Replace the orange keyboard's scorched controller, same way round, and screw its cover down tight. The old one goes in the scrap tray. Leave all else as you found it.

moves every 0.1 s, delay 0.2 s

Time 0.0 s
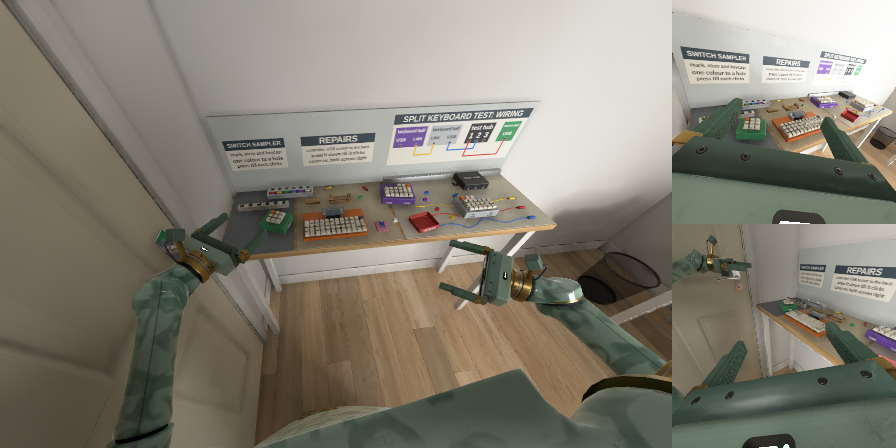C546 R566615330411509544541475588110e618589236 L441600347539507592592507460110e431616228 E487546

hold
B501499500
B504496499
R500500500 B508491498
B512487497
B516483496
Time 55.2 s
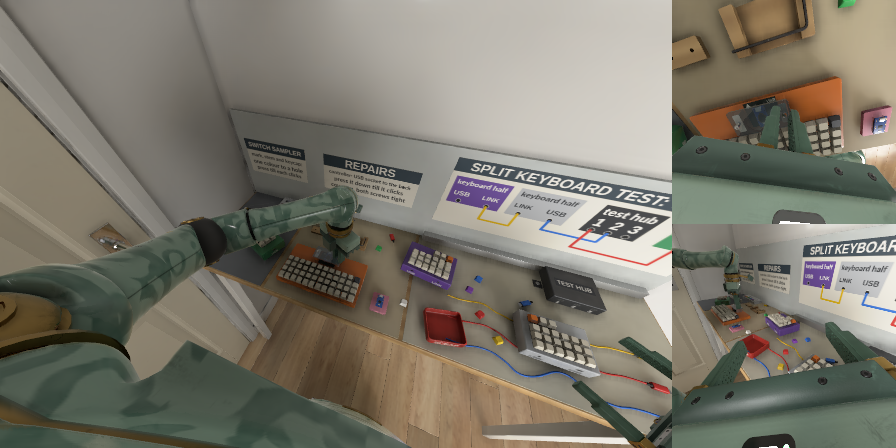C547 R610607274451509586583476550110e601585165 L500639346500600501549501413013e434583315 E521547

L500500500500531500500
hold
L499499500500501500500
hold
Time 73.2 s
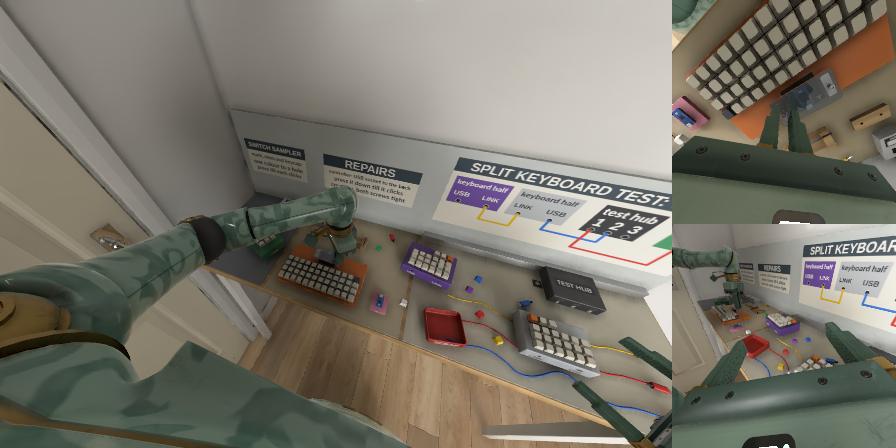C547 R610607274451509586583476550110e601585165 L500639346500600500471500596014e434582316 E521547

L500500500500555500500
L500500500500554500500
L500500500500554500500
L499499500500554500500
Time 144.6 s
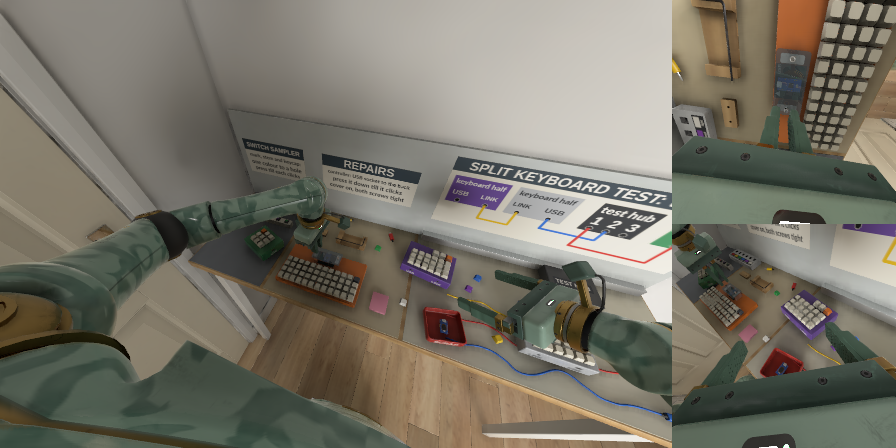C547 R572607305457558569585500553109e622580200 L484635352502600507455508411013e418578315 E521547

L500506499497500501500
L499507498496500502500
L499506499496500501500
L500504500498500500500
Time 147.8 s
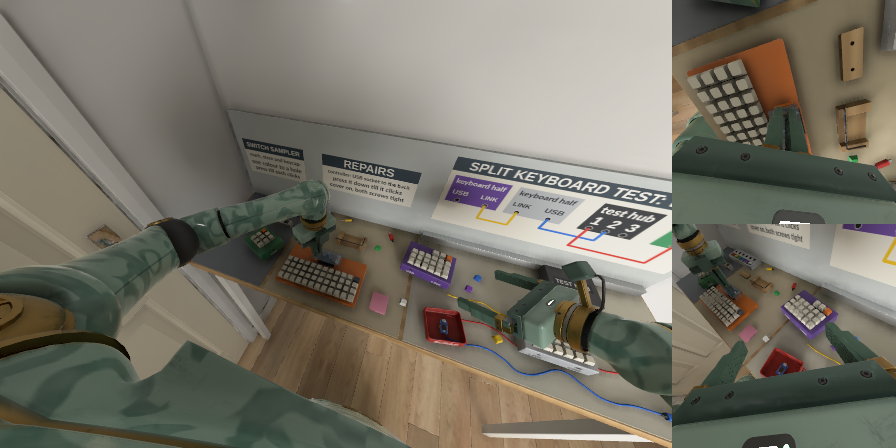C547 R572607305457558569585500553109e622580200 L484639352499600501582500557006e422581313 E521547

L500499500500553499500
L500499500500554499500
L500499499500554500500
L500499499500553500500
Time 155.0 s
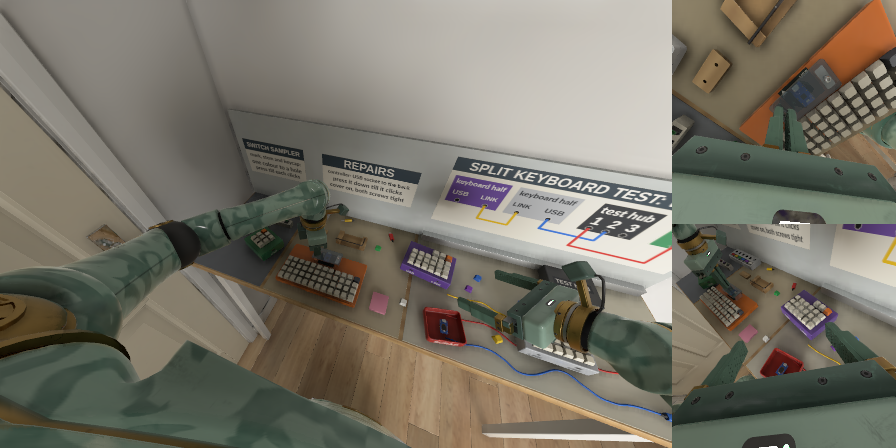C547 R572607305457558569585500553109e622580200 L484639352499600500509500400005e423583313 E521547

hold
hold
hold
L500499500500477500510
L500499500500453500508
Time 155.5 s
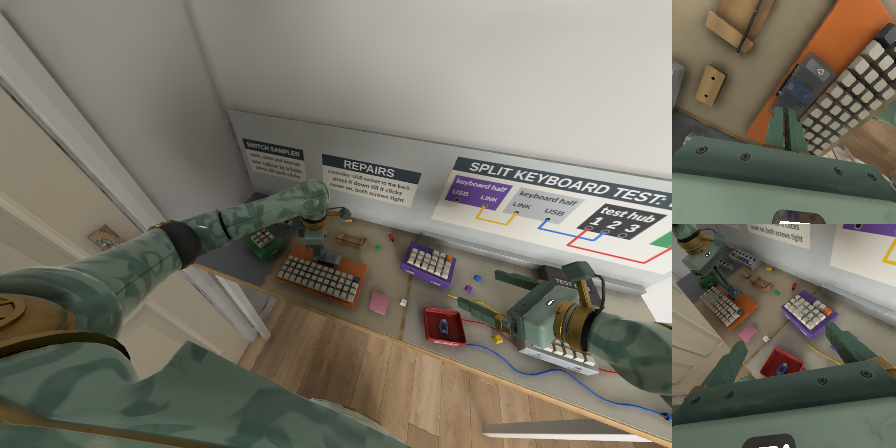C547 R572607305457558569585500553109e622580200 L484639352499600500505500400005e423583313 E521547

L500500499501446500500
L500500499501446500500
L500499500500446500500
L500499500500446500500
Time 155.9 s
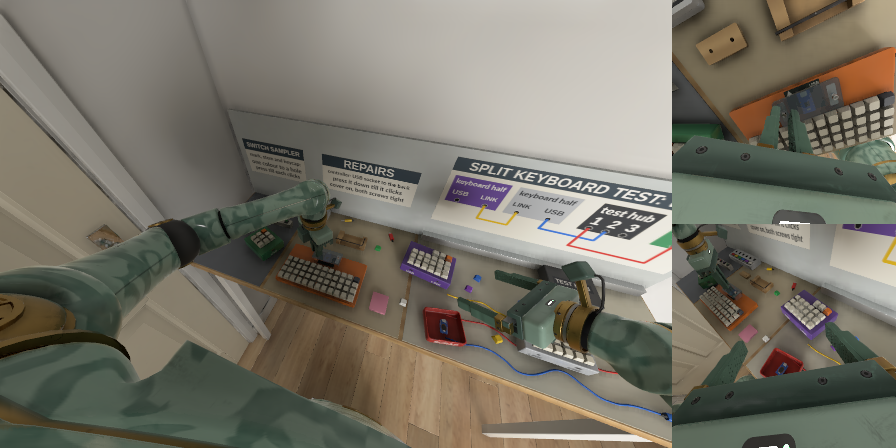C547 R572607305457558569585500553109e622580200 L484639351500600500573501431013e422582313 E521547

L500500500501445500500e500502499
L500500499501445500500
L500500499500446500500
L500499500500446500500
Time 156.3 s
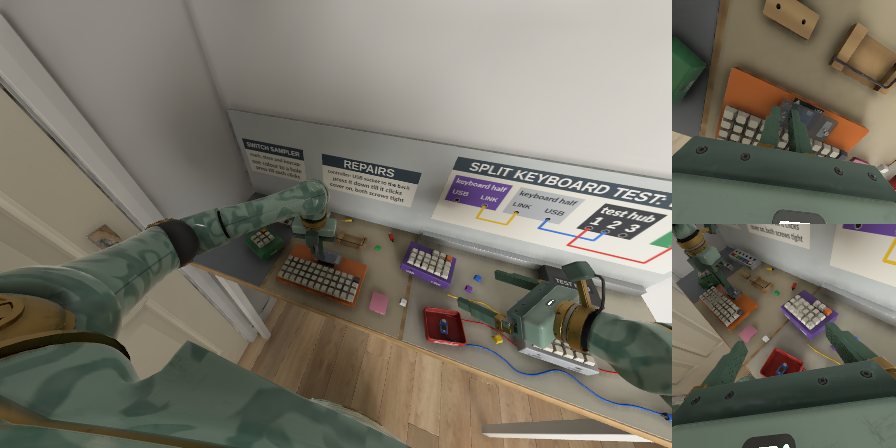C547 R572607305457558569585500553109e622580200 L484639352500600501600500498013e422582313 E521547

L500499500500446500500
L500500499500446500500
L499500499500446500500
L499499500500445500500
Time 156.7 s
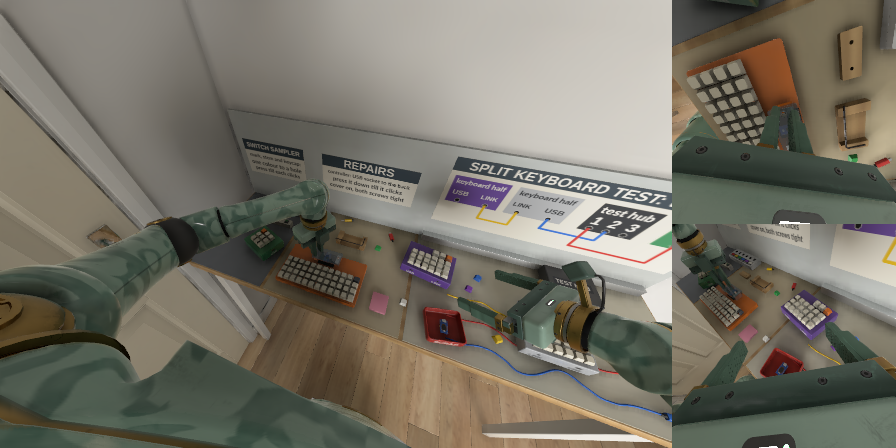C547 R572607305457558569585500553109e622580200 L484638352500600501569500572013e422581314 E521547

L500499500500445500500
L500500500500446500500e502501499
L500500500500446500500
L500500500500446500500
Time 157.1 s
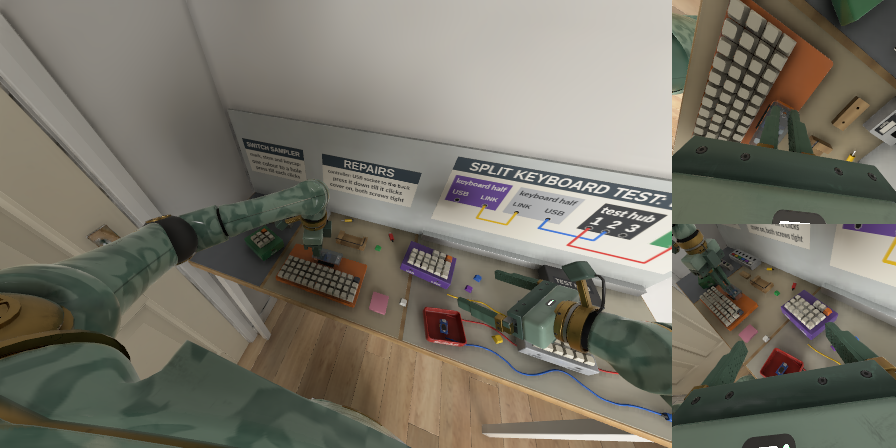C547 R572607305457558569585500553109e622580200 L484638351500600501492499600013e422580314 E521547

L500500499500446501500
L500499499500445500500
L500499500500445500500
L499499500500446500500
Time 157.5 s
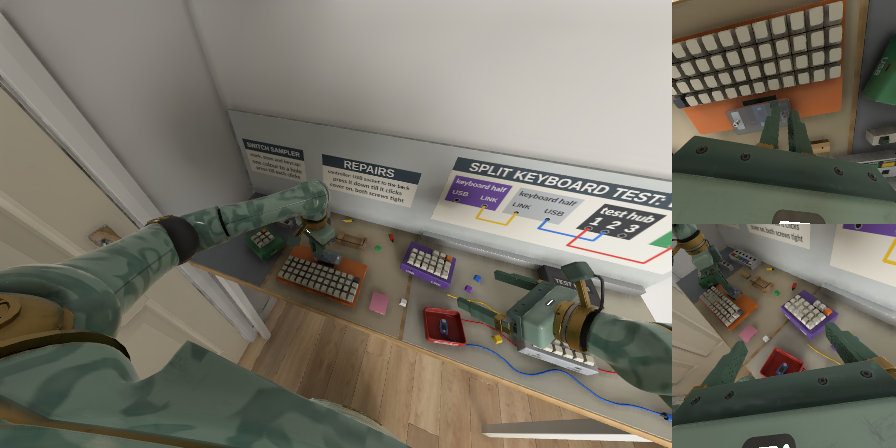C547 R572607305457558569585500553109e622580200 L484639351499600500421499562013e422580314 E521547

L499500500501446500500
L500500500501446500500
L500499500500446500500
L500499499500446500500e500502500
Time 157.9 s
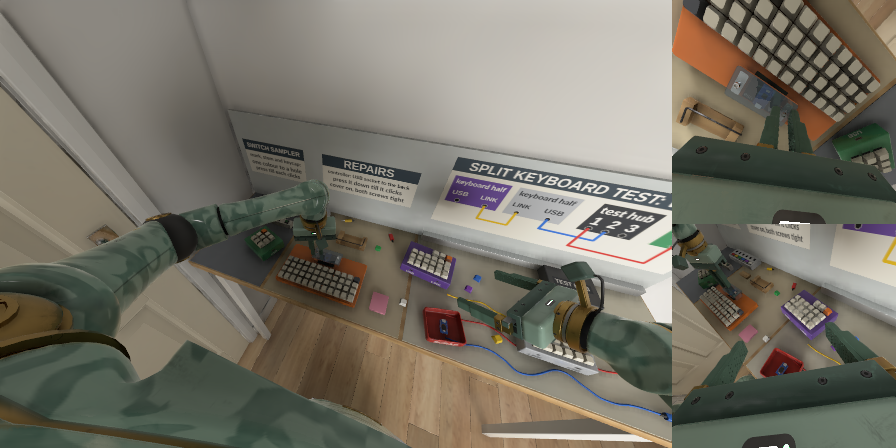C547 R572607305457558569585500553109e622580200 L484639352500600501404500473013e422579315 E521547

L500500499500445500500
L500500499500449500500
L499499500500470500500
L499500500500495500487
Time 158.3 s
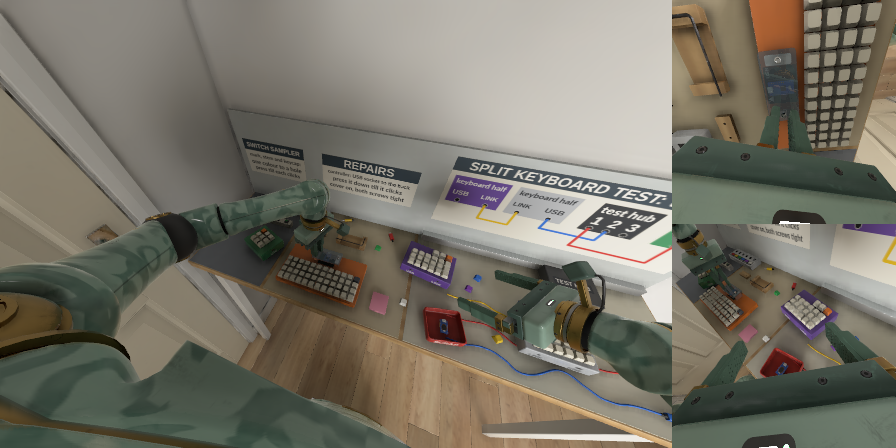C547 R572607305457558569585500553109e622580200 L484638351500600500454500411013e422579315 E521547

L500500500500522500500
L500500499500544500500
L500500499500553500500
L500500499500554500500
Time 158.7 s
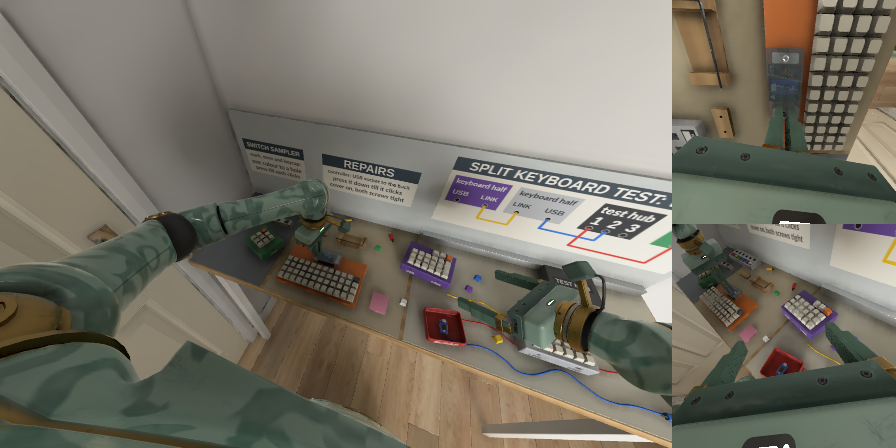C547 R572607305457558569585500553109e622580200 L484638352499600500440500420006e422579315 E521547

L500500499499555500500
L500500499499555500500
L500499499499554500500
L500499499500554500500
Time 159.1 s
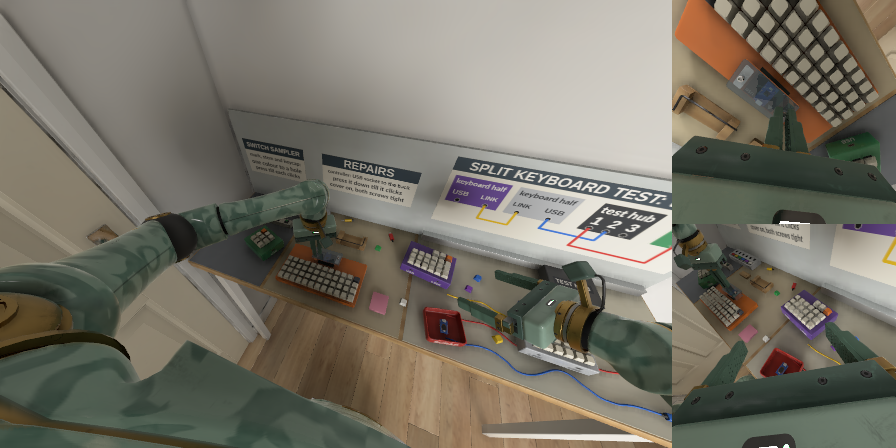C547 R572607305457558569585500553109e622580200 L484638352500600501400500501006e422579315 E521547

L500499499500554500500e501504497
L500499499500554500500
L500499499499554500500
L500499499499554500500
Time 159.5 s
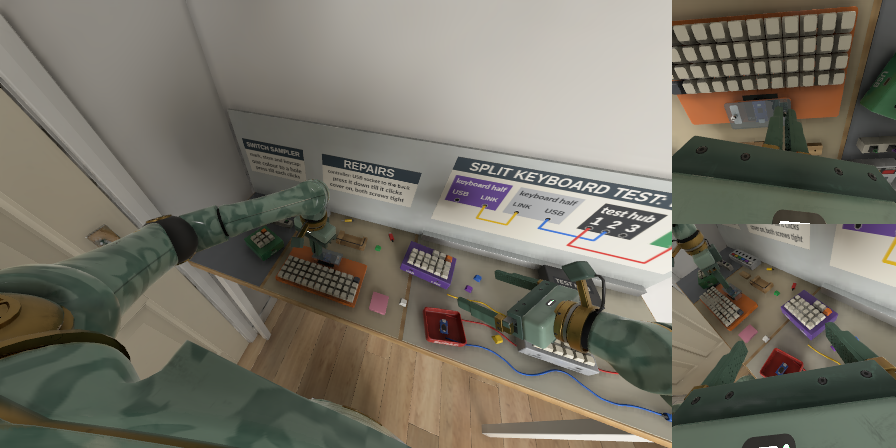C547 R572607305457558569585500553109e622580200 L484639352500600501433499575006e422581314 E521547

L500499499500554500500
L500499500500554500500
L500499500500555500500
L499499500500555500500
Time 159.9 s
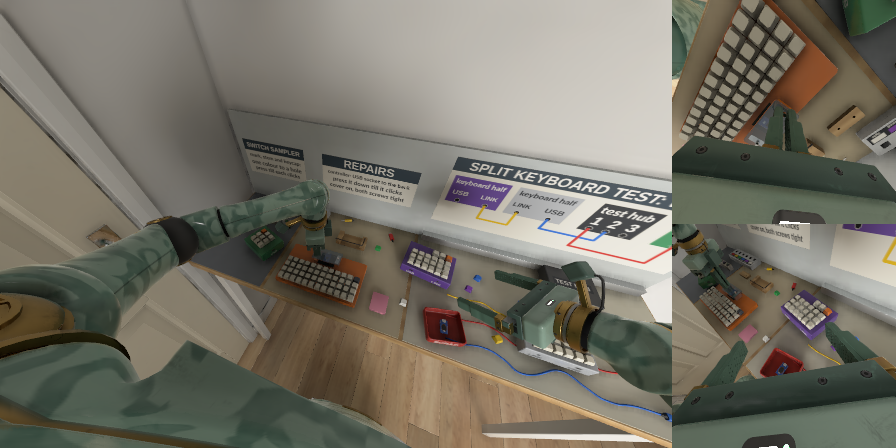C547 R572607305457558569585500553109e622580200 L484639351500600501500499600006e422581314 E521547

L499499500500554500500
L500499500500554500500
L500499500500554500500
L500499500500554500500e501504498
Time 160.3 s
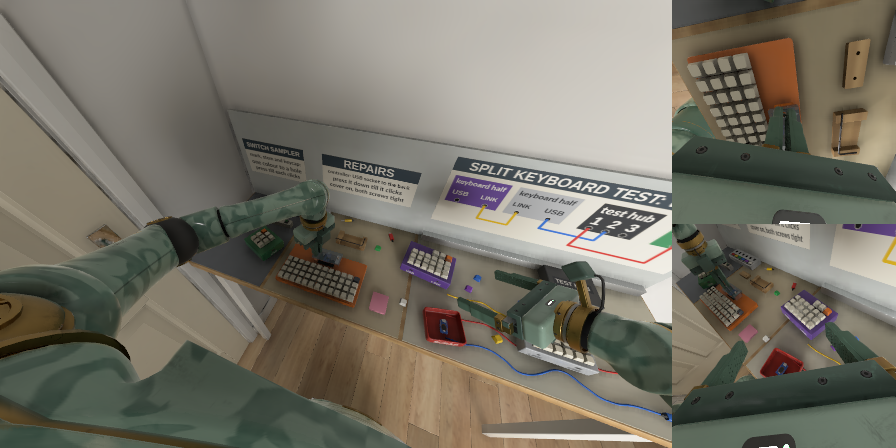C547 R572607305457558569585500553109e622580200 L484639351500600500581500559006e422581314 E521547

L500499500500554500500
L500499500500554500500
L500499500500554500500
L500499500500554500500
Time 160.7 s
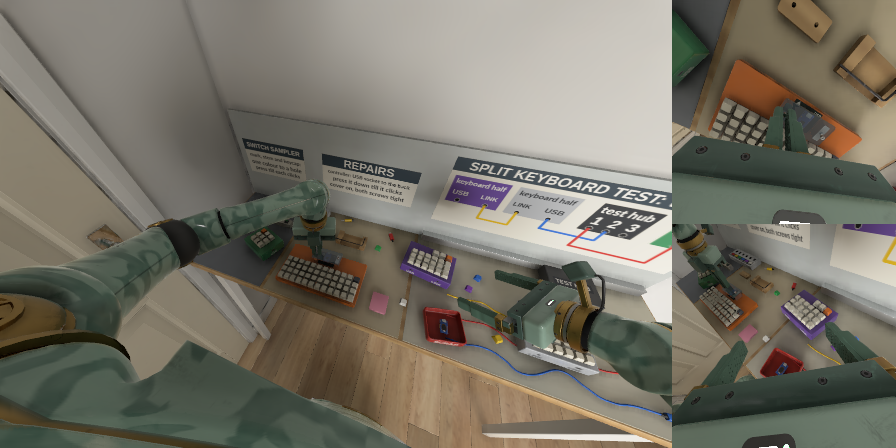C547 R572607305457558569585500553109e622580200 L484639351499600500600501490006e422582313 E521547

L500499500499554500500
L500499500499555500500
L500499500500555499500
L501499500500550499500
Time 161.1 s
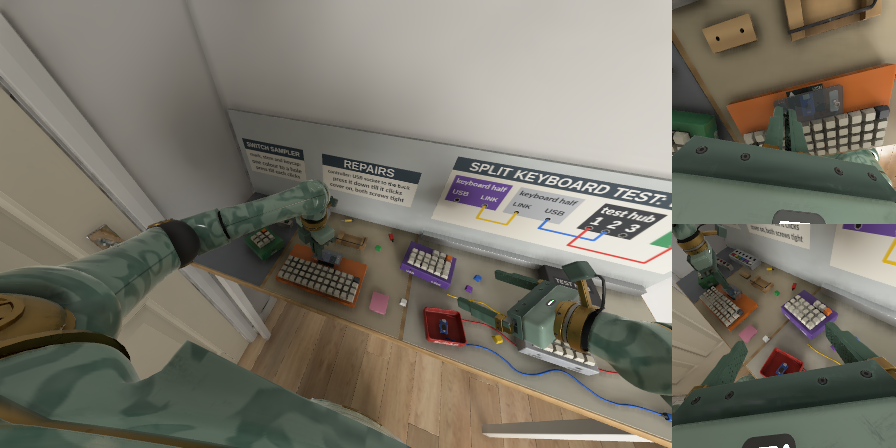C547 R572607305457558569585500553109e622580200 L484639351499600500560501420006e422582313 E521547

L501499500500531500500
hold
hold
hold
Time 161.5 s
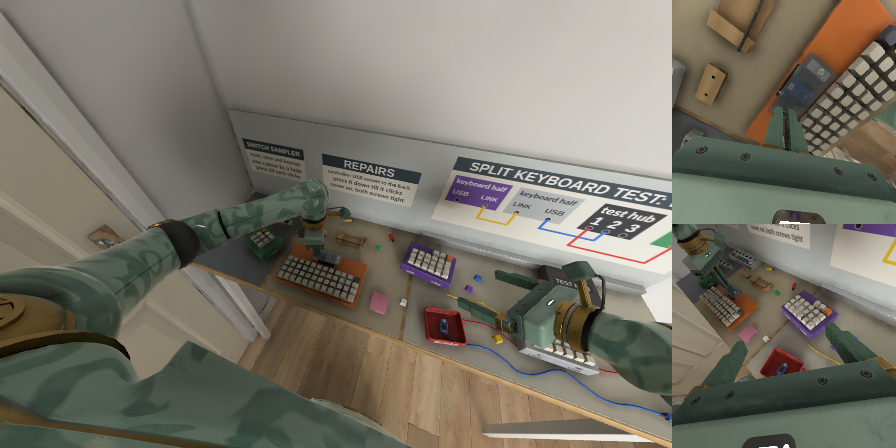C547 R572607305457558569585500553109e622580200 L484639352499600501505501400006e423582313 E521547

L501499500500477500510
L501499500500454500508
L500499500500445500500e500502498
L499500499500445500500
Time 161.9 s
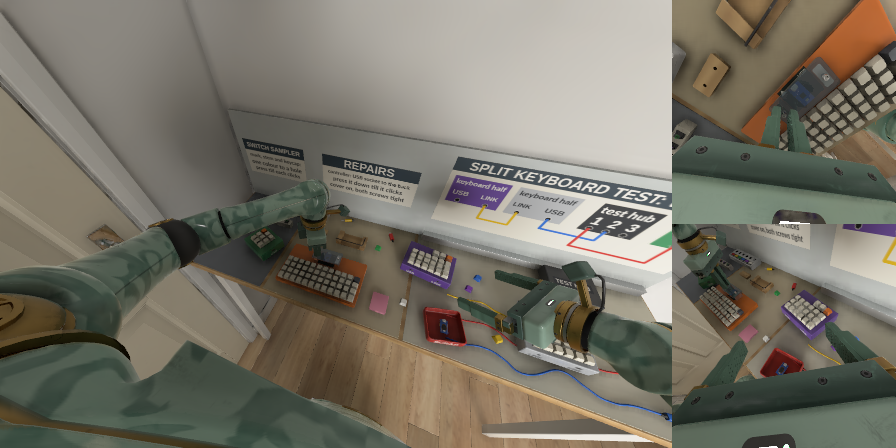C547 R572607305457558569585500553109e622580200 L484638352499600500528501404016e423582313 E521547

L499500499501446500500
L500500500501446500500
L500500500500445500500
L500499499500445500500
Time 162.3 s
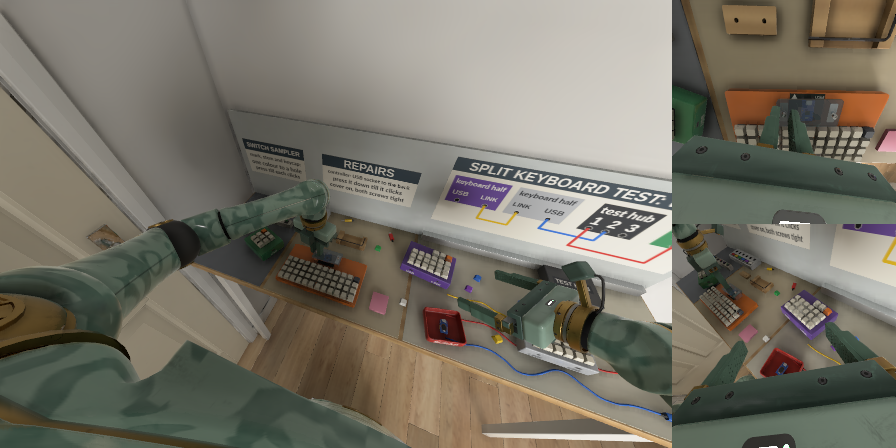C547 R572607305457558569585500553109e622580200 L484639352500600501590501457014e423582313 E521547

L500499499500446500500
L500500500500446500500
L500500500500445500500
L499500500500446501500
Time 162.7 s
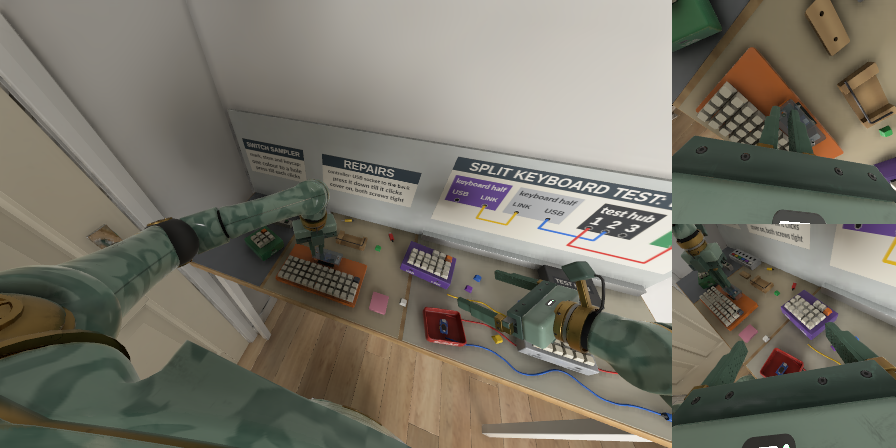C547 R572607305457558569585500553109e622580200 L484639351500600500593500538014e422581314 E521547

L499499500500446501500
L500499500501446500500e500502499
L500500499501446500500
L500500499500446500500
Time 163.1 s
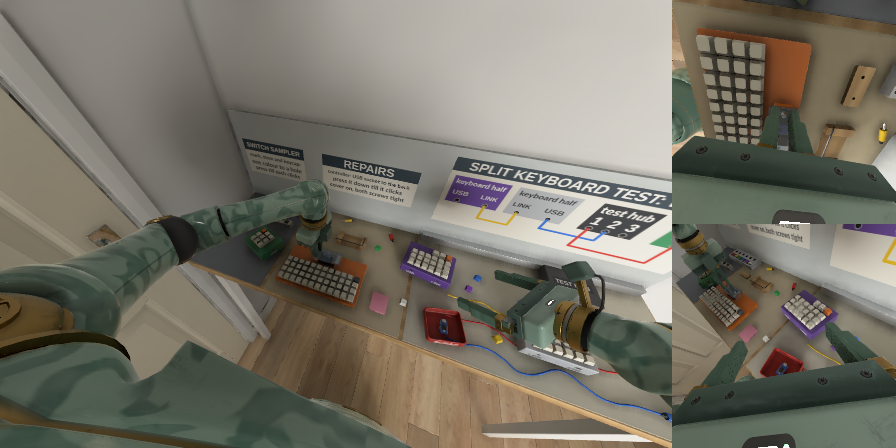C547 R572607305457558569585500553109e622580200 L484638352500600501524499597014e422581314 E521547

L500499500500446500500
L500499500500445500500
L500500500500445500500
L499500500500446500500
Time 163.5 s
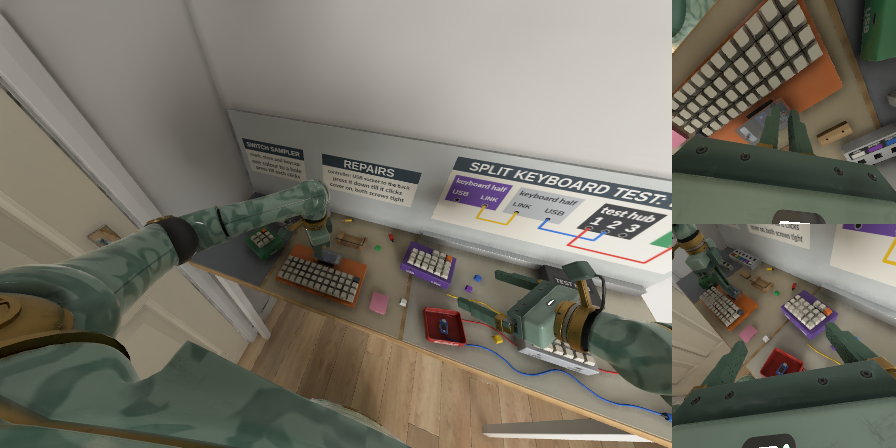C547 R572607305457558569585500553109e622580200 L484638352499600501453499588014e422581314 E521547

L499499499500446500500
L500499499500446500500
L500500500501446500500e501501499
L500500500501445500500
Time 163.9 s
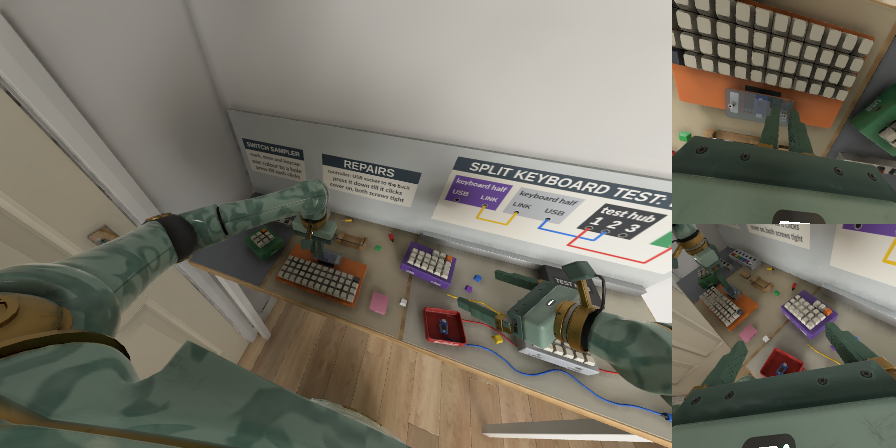C547 R572607305457558569585500553109e622580200 L484638351499600500403499525014e422580315 E521547

L500500499500445500500
L500499500500446500500
L500499500500446500500
L499500499500450500500
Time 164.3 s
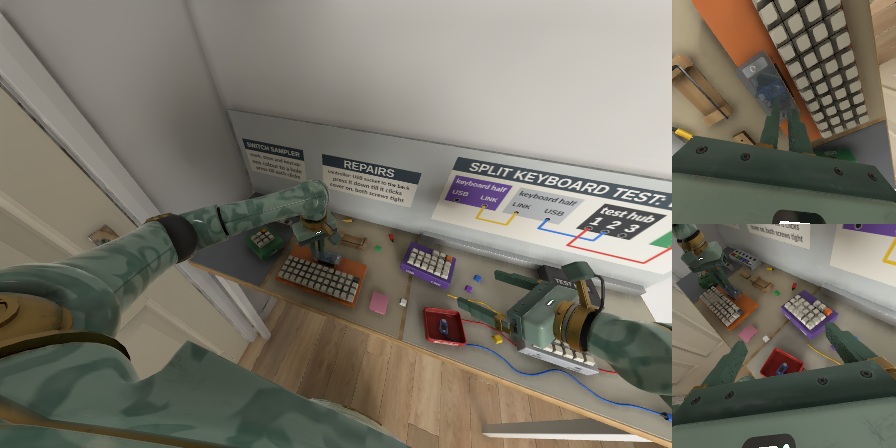C547 R572607305457558569585500553109e622580200 L484639352499600500417500444014e422580315 E521547

L499500499500470500500
L500499500500494500487
L501499500500522500500
L501499500500544500500
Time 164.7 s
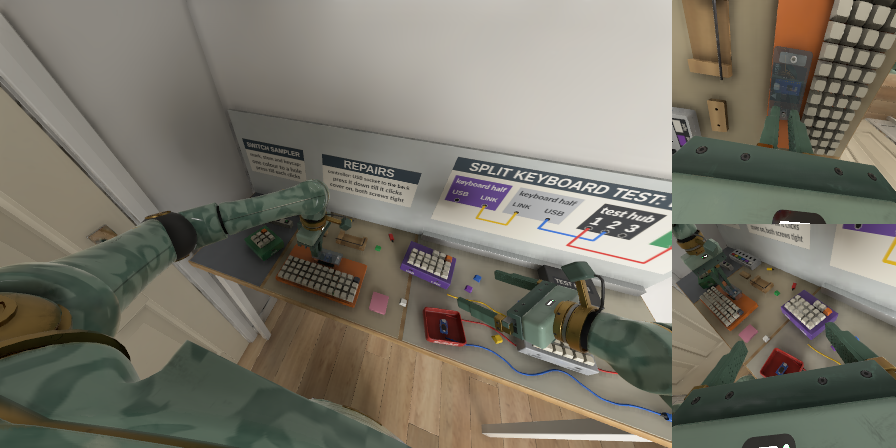C547 R572607305457558569585500553109e622580200 L484639351499600500460500408013e422579315 E521547

L501499500500553499500
L500499500500555499500
L500499500500554500500e501504498
L500499499500554500500
